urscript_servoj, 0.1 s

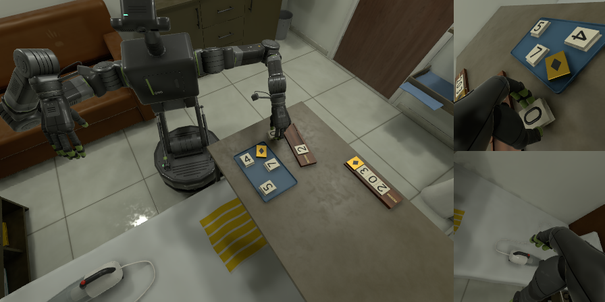R joints 111 54 -46 115 -96 115 -126, 436 -253 309, 0 0 -100, 100 0 0, 96, tips 15 -12 123, 21 106 124, 4 106 125, -13 107 122, -28 104 102. L joints 132 114 -116 130 70 -65 21, 365 446 31, -1 0 -100, -100 -2 1, 39, tips 15 -19 124, 23 -74 125, 7 -74 125, -10 -40 61, -21 -39 55. Torso joints 161. Base. Camera 918 94 849, -52 12 -84, 23 97 -1
servoj([1.9355, 0.9399, -0.8089, 2.0134, -1.6775, 2.0119, -2.1980]) # right
rq_move(0) # right
set_thumb([0.015, -0.012, 0.123]) # right
set_index([0.021, 0.106, 0.124]) # right
set_middle([0.004, 0.106, 0.125]) # right
set_ring([-0.013, 0.107, 0.122]) # right
set_little([-0.028, 0.104, 0.102]) # right
servoj([2.3020, 1.9935, -2.0272, 2.2610, 1.2166, -1.1263, 0.3623]) # left
rq_move(150) # left
set_thumb([0.015, -0.019, 0.124]) # left
set_index([0.023, -0.074, 0.125]) # left
set_middle([0.007, -0.074, 0.125]) # left
set_ring([-0.010, -0.040, 0.061]) # left
set_little([-0.021, -0.039, 0.055]) # left
set_torso([0.161])
set_base([0.000, 0.000, 0.0000])

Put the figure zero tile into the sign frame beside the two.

servoj([2.3085, 2.0151, -1.9432, 2.2245, 1.2971, -1.1846, 0.2787]) # left
rq_move(190) # left
set_thumb([0.016, -0.032, 0.122]) # left
set_index([0.023, -0.067, 0.124]) # left
set_middle([0.006, -0.067, 0.123]) # left
set_ring([-0.010, -0.041, 0.058]) # left
set_little([-0.020, -0.039, 0.053]) # left
set_base([0.000, 0.000, -0.0002])
